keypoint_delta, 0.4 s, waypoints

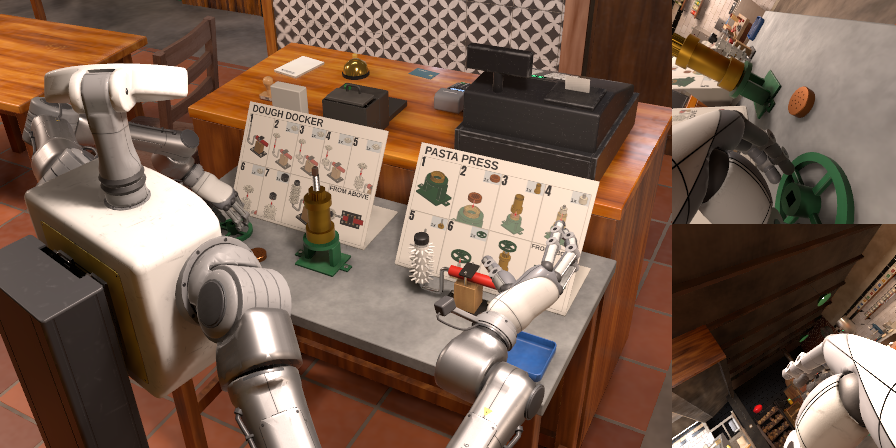R 242 726 982, 9 -2 100, 90 -43 -9, 104, tips 9 -10 133, 25 112 135, 7 113 135, -11 113 131. L -346 1139 1711, 22 94 27, -85 4 53, 47, tips 13 -18 134, 26 -82 136, 7 -82 135, -11 -43 71. Base. Camera 1174, -4 56 83, 100 6 0

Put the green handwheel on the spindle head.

R500500500500500500500500500i500500500r500500500 L501507500514499491484501509t500491499i500505499m500504499r500500500 B500500500
